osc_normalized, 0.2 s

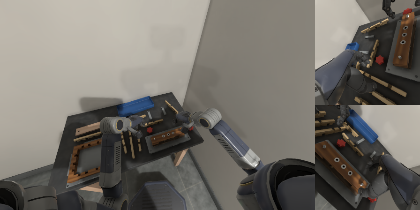R 433 -162 115, 0 0 -100, 87 50 0, 58, tips 15 10 124, 23 83 126, 6 84 125, -10 41 65, -21 39 59. L 431 84 110, 1 0 -100, -86 51 -1, 58, tips 15 -10 124, 23 -83 126, 6 -83 126, -10 -41 65, -21 -40 59. Base. Camera 112 -6 672, 67 -4 -74, -7 -100 0

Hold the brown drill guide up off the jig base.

[-0.092, 0.251, -0.020, -0.001, -0.006, -0.231, -0.22, 0.000, 0.000, 0.000, 0.000, 0.000, 0.000, 0.000, 0.000, 0.000, 0.000, -0.006, 0.003, 0.000, 0.000, 0.000, -0.088, 0.127, -0.002, 0.000, 0.004, 0.014, -0.20, 0.000, 0.000, 0.000, 0.000, 0.000, 0.000, 0.000, 0.000, 0.000, 0.000, 0.000, 0.000, 0.000, 0.000, 0.000, 0.000, 0.000, 0.000]
